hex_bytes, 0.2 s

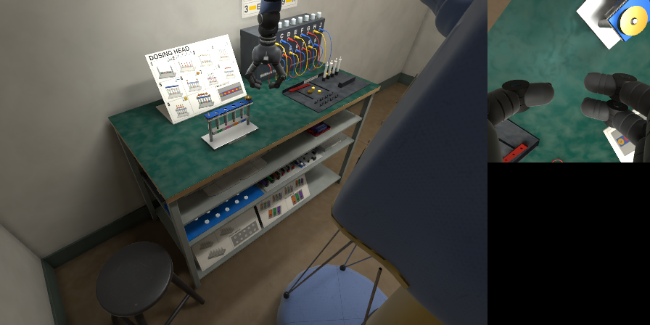R 85 516 1008, 0 100 0, -98 0 18, 29, tips 0 -27 159, 15 25 160, -15 25 160. Base. Camera 1474, 0 68 73, 100 1 0

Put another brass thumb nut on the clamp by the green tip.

65F6A486880D809446CF6800800800800800800800800800800800802
